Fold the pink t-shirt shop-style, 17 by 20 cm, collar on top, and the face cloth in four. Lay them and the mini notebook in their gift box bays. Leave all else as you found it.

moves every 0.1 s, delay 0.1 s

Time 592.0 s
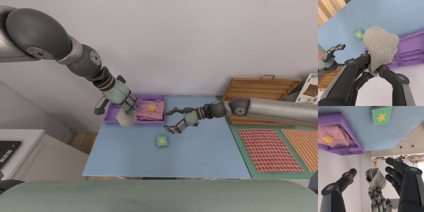C552 R517617318412547501499500400069t500456645i523543647m500543647r477543647e639552276 L474587319528595512418517555004t500516643i523501646m500494648r477507642e385512286 E500552

L504500498500517499500
L504500498500517500500
L503501498500517500500r500503499
L503501498500517500500
L504500498500517500500e506497505
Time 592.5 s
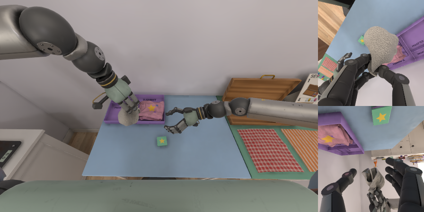C552 R517617318412547501499500400069t500456645i523543647m500543647r477543647e639552276 L476587319531595503437518576004t500516643i523501646m500494648r477508641e386513287 E500552

L504500499501518500500e508495505
L504500499500517500500
L504500498500517500500
L503500498500517500500
L503500498500517500500
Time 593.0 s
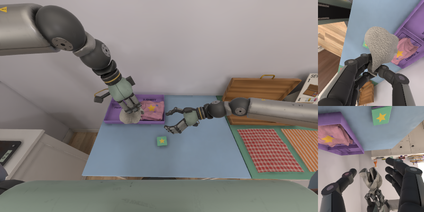C552 R517617318412547501499500400069t500456645i523543647m500543647r477543647e639552276 L479588318530595494464518592004t500515643i523502646m500494648r477509642e389512290 E500552

L503500498500516500500
L503500499500514500500m500519491
L503500499500511500500
L502500498500508500500
L500500498501505500500
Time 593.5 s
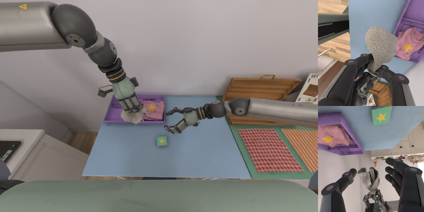C552 R517617318412547501499500400069t500456645i523543647m500543647r477543647e639552276 L481588318527595485492518598004t500515643i523502646m500494648r477509641e394510294 E500552

Lr500502499
hold
L500499499
hold
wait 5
R497498495500501501500t500503500i500497500m500497500r500497500
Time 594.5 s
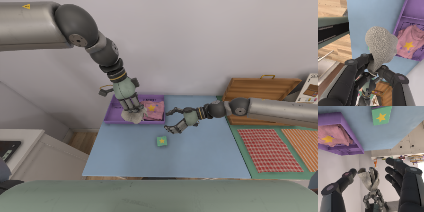C552 R517617318412547501499500400069t500456645i523543647m500543647r477543647e639552276 L481588318527595485495517598004t500515643i523502646m500494648r477509641e394510294 E500552

R494497492500504502500t500506500i500494500m500494500r500494500
R492496489501506503500t500510500i500490500m500490500r500490500
R491496488501507503500t500512500i500489500m500489500r500489500
R489496487501508504500t500512500i500488500m500488500r500488500
R488496488502510505500t500512500i500488500m500488500r500488500
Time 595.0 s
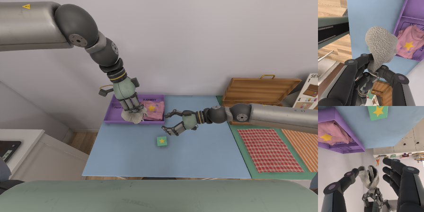C552 R513616314410543510489501401051t500465645i523533647m500533647r477533647e641555272 L481588318527595485495517598004t500515643i523502646m500494648r477509641e394510294 E500552

R487496490502510505500t500512500i500488500m500488500r500488500
R487496491502510505500t500512500i500489500m500489500r500488500e499509501
R486496492502509505500t500507498i500497499m500496499r500496499
R486497493502509505500t500501500i500499500m500499500r500499500
R486497494501510505500t500502500i500498500m500497500r500498500
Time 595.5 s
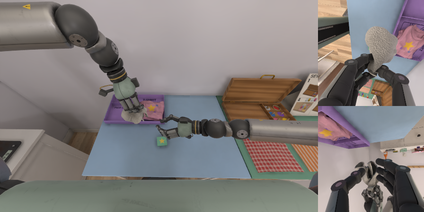C552 R507614310410534526473502404023t500478645i523519647m500519647r477519647e640560272 L481588318527595485495517598004t500515643i523502646m500494648r477509641e394510294 E500552

R487498496501510505500t500504500i500498500m500498500r500498500
R486498496502510506500t500513495i500493498m500493498r500493498
R486499497502510506500t500502500i500498500m500499500r500498500
R486499497502509505500t500504499i500498500m500497500r500497500
R486499498501508504500t500508498i500496499m500495499r500495499
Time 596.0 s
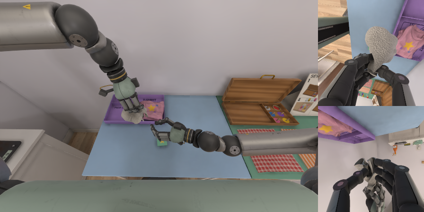C552 R499613308414524544454500411013t500485643i523516646m500515646r477515646e634575277 L481588318527595485495517598004t500515643i523502646m500494648r477509641e394510294 E500552

R486500501501505502500t500498501i500501500m500500501r500500501
R486500505t500496502i500501501m500502501r500502501
R487499507m500504501
R488500507r500502500e488502514
R490500507e490501512
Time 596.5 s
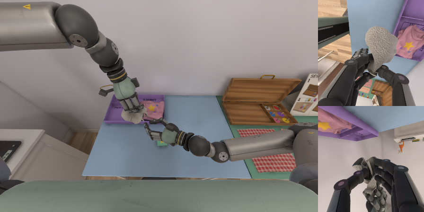C552 R492613311416521550449500414015t500483645i523517647m500516647r477516647e626581283 L481588318527595485495517598004t500515643i523502646m500494648r477509641e395510294 E500552

R493499506e492500509
R496499502e496500505
Re498499502
hold
hold
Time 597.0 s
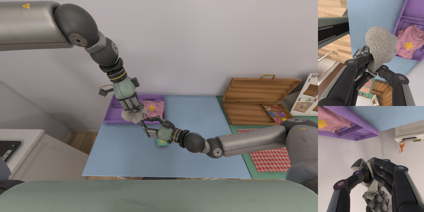C552 R489613313416521550449500414017t500482645i523517647m500517647r477516647e625581285 L481588318527595485495517598004t500515643i523502646m500494648r477509641e395510294 E500552

hold
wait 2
R498499500
R496499502
R493499504
R491499505
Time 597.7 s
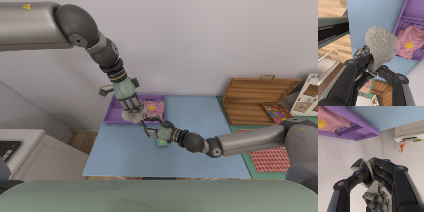C552 R489613314416521550449500414017t500482645i523517647m500517647r477516647e624582286 L481588318527595485495517598004t500515643i523502646m500494648r477509641e394510294 E500552

R490498505
R490498506
R489498506
R490499505500501501500
R493499504
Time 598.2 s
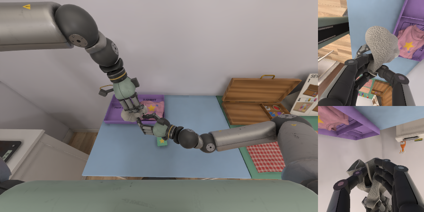C552 R483612318416521550449500414017t500482645i523517647m500517647r477516647e618583291 L481588318527595485495517598004t500515643i523502646m500494648r477509641e395510294 E500552

R496499503500500500500
R497499501
hold
hold
hold
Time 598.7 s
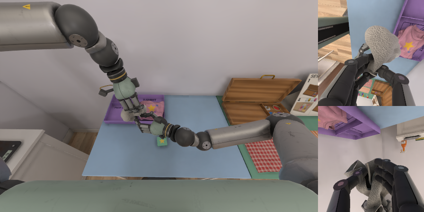C552 R481612319416521550449500414017t500482645i523517647m500517647r477516647e617583292 L481588318527595485495517598004t500515643i523502646m500494648r477509641e395510294 E500552

Rt500513497i500492500m500488497r500492500
hold
Ri500492500m500489497
Rm500493498
hold
hold
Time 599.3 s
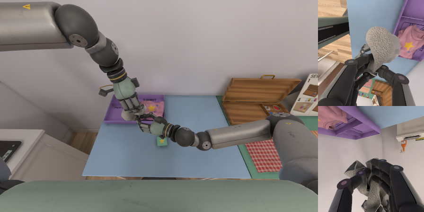C552 R481612319416521550449500414000t500491644i523508647m500509645r477509647e617583292 L481588318527595485495517598004t500515643i523502646m500494648r477509641e395510294 E500552

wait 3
R502500497500499499500
R505500496499498498500
R508501494498497497500
R510502492498496496500e511483499
R511502492498495496500e512481498
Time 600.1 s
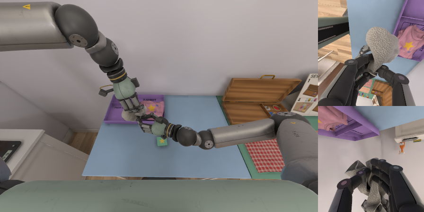C552 R483613317415525547452500412000t500491644i523508647m500509645r477508647e621579291 L481588318527595485495517598004t500515643i523502646m500494648r477509641e395510294 E500552

R511502492498495496500e513481497
R511503492498495496500e511482497
R511503493498495496500
R509502494498496496500
R506501495
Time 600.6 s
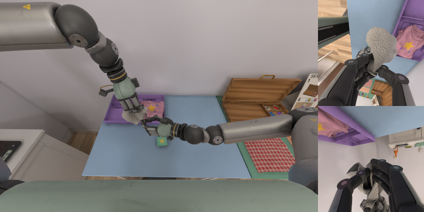C552 R489615314413532538460500408000t500491644i523508647m500509645r477509647e626570289 L481588318527595485495517598004t500515643i523502646m500494648r477509641e394510294 E500552

R503501497
R501501499500499499500
hold
hold
hold
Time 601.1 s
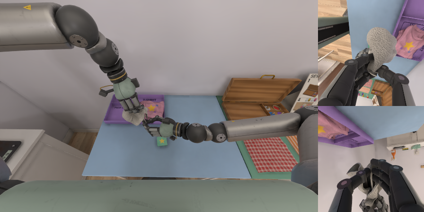C552 R490615313413534536462500408000t500491644i523508647m500509645r477509647e627569289 L481588318527595485495517598004t500515643i523502646m500494648r477509641e394510294 E500552

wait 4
R499500499501502502500
R497498500502504504500
R494497502503507506500
R493496503504509507500
R494496503504508507500
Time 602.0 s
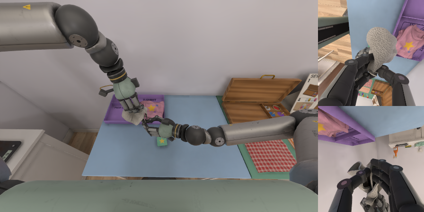C552 R489614313414529542457500410000t500491644i523508647m500509645r477509647e625574288 L481588318527595485495517598004t500515643i523502646m500494648r477509641e394510294 E500552

R496497502503506505500
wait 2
R500499499
hold
Rt500496501i500503500m500503502r500503500
Rt500492501i500507500m500507502r500506500
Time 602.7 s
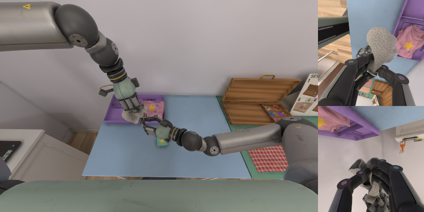C552 R487613315416521550449500414000t500491644i523508647m500508645r477509647e622582287 L481588318527595485495517598004t500515643i523502646m500494648r477509641e395510294 E500552

Rt500488501i500509500m500511502r500508500
Rt500491501m500508500
Rt500496500m500504500
Rm500500499
hold
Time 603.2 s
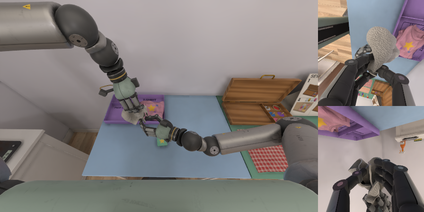C552 R487613315416521550449500414018t500481645i523517647m500517646r477517647e622582287 L481588318527595485495517598004t500515643i523502646m500494648r477509641e395510294 E500552

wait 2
R498499500
R497499501
R495498502
R493498504
R492498504
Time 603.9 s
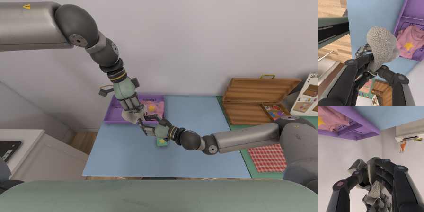C552 R485613316416521550449500414018t500481645i523517647m500517646r477517647e621582289 L481588318527595485495517598004t500515643i523502646m500494648r477509641e395510294 E500552

R492498504
R492498504
R493498504
R495499503
R496499501
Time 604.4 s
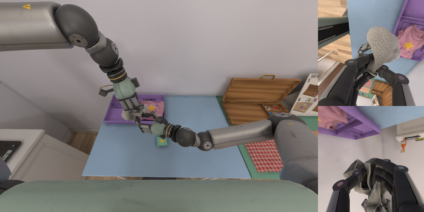C552 R481612319416521550449500414018t500481645i523517647m500517646r477517647e617583292 L481588318527595485495517598004t500515643i523502646m500494648r477509641e395510294 E500552

R498499500
hold
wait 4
R501500498
R503500498
hold
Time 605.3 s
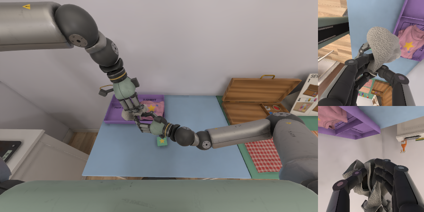C552 R481612319416521550449500414018t500481645i523517647m500517646r477517647e617583292 L481588318527595485495517598004t500515643i523502646m500494648r477509641e395510294 E500552

hold
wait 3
Rt500516497i500492500m500487496r500505500
hold
Ri500492500m500487496
Rt500508498m500490496
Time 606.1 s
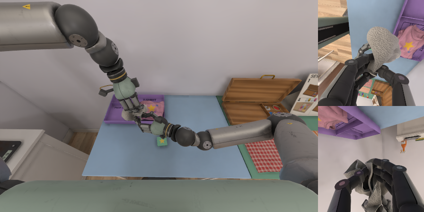C552 R481612319416521550449500414001t500490644i523511647m500509644r477520647e617583292 L481588318527595485495517598004t500515643i523502646m500494648r477509641e395510294 E500552

hold
hold
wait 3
R501496499499499499500 L497500499500500498500
R503492499498498497500 L493502499501501496500
R505487499497496494500e508468509 L487504498503501494500
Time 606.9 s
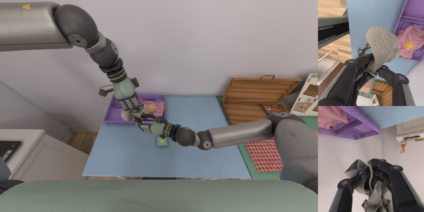C552 R482611319416522549450500413001t500491644i523508647m500510645r477521647e618580292 L480588318529595485495517598004t500515643i523502646m500494648r477509641e392512292 E500552

R507484499497494492500e510457510 L483504498503501493500e474513482
R508483500496494492500 L482504498503501492500e473515480
R508482500496494492500 L482505499503501491500e473517478
R508482499496494491500 L482505499504501491500
R508483499496494491500 L483505499504500492500
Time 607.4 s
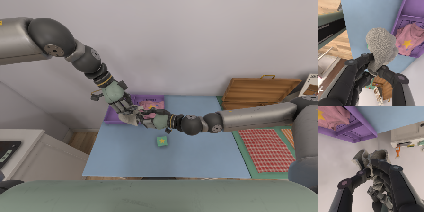C552 R485604319415535539458500409001t500491644i523508647m500510645r477521647e623562296 L472591318541591489498513599004t500515643i523502646m500494648r477509642e380518284 E500552

R506487500496495493500 L487504499503500494500
R505491500497497495500 L491502499502500496500
L496500499501500498500
hold
R501499499
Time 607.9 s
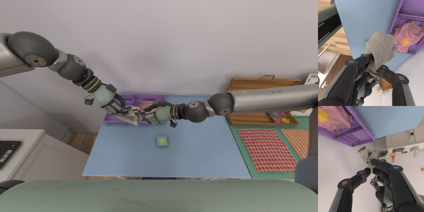C552 R488599319417547531464500407001t500491644i523508647m500510645r477521647e623548297 L466593318550586493500508600003t500515643i523503646m500494648r477509642e372526275 E500552

hold
L500499499500500500500
hold
Lt500484493i500506496m500514493r500498500
Lt500500499i500487501m500495498r500480505
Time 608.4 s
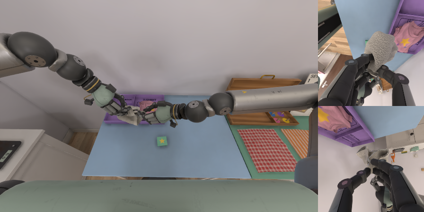C552 R488599319417547531464500407001t500491644i523508647m500510645r477521647e623547297 L466593318550586493500508600004t500515643i523503646m500494648r477508642e372526275 E500552

Lt500519502i500467502m500476499r500465506
Lt500527502i500462501m500471498r500461504
Lt500530502i500470500m500473499r500469501
Lt500517501i500481499m500482499r500480500
Lr500488499
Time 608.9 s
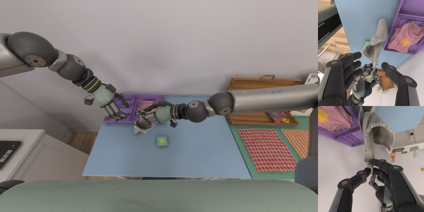C552 R488599319417547531464500407001t500491644i523508647m500510645r477521647e623548297 L466593318550586493500508600055t500538645i523466647m500466647r477469647e372526275 E500552

Lt500501500m500496500r500493500
Lm500499500
hold
hold
hold
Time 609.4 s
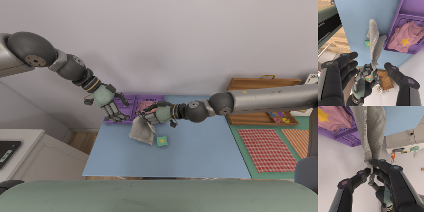C552 R488599319417547531464500407001t500491644i523508647m500510645r477521647e623548297 L466593318550586493500508600064t500542645i523460647m500460646r477460647e372526275 E500552

hold
hold
R502496499500499499500 L496499499500500499500
R504490499499498496500 L489498499500500496500
R505483498498496494500 L482497498501500494500
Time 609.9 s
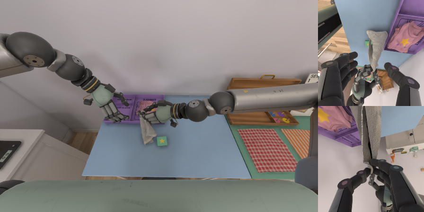C552 R489598319418548530465500406001t500491644i523508647m500510645r477521647e623547296 L465593318551586493500508600064t500542645i523460647m500460646r477460647e371526274 E500552

R505477498498494492500 L475497498502500492500
R507474499497493491500e496462497 L474498498502500490500
R508474499497492489500 L477499499502500489500
R509475498497493489500 L484502500502500488500
R508476499497494490500 L490507500502500486500
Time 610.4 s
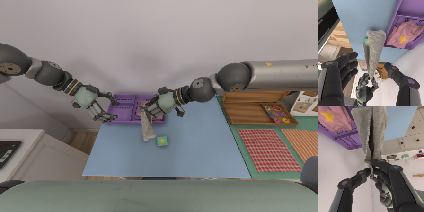C552 R493585319425564517478500403001t500491644i523508647m500510645r477521647e622526295 L452592318567574496501505600064t500542645i523460647m500460646r477460647e362538257 E500552

R507479499498495491500 L495514499502500486500
R506480499499495491500 L497523499502500486500
R505483498499495492500 L498529498502500486500
R504486498499495493500 L498532499502499487500
R504489499499496494500 L499530499501499489500
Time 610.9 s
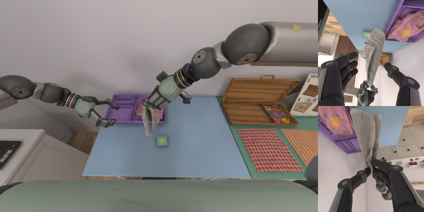C552 R496576318435575509487500401001t500491644i523508647m500510645r477521647e618515294 L450605318584554498502501600064t500542645i523460647m500460646r477460647e360546249 E500552

R503491499499497495500 L500526499501500491500
R502495499499498497500 L501517499501500495500
hold
hold
hold
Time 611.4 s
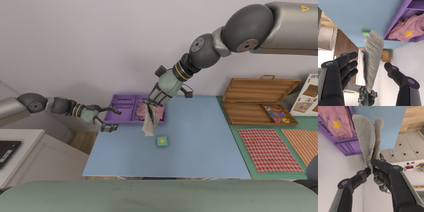C552 R497574318438579506490499400001t500491644i523508647m500510645r477521647e615512294 L450613318588547499502500600064t500542645i523460647m500460646r477460647e360548249 E500552

L501499499
hold
R502500499 L502499500
hold
hold
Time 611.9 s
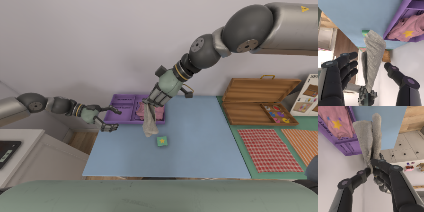C552 R497574318438579506490499400001t500491644i523508647m500510645r477521647e616512294 L451613318588547499501500600064t500542645i523460647m500460646r477460647e360548250 E500552

hold
hold
hold
hold
hold
